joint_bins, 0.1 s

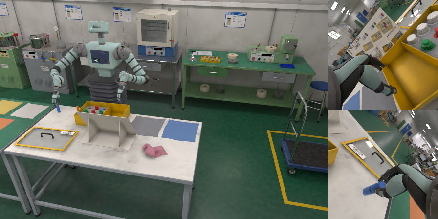R joints 43 43 -44 91 55 -80 71, 559 -215 172, 1 -1 -100, 100 0 1, 16, tips 13 25 104, 19 52 105, 2 55 106. L joints 3 40 -4 129 59 -103 62, 389 309 199, 0 0 -100, -100 -5 0, 60, tips 13 -3 105, 17 -76 105, 3 -76 105. Torso joints 370. Base. Camera 2229 1109 1232, -85 -18 -50, -22 98 1

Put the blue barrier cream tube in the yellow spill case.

128 130 128 136 133 128 123 4 128 128 128 128 128 128 128 128 128 128 128 128 128 128 128 128 190 128 128 128 128 128 128 128 128 128 128 128 128 128
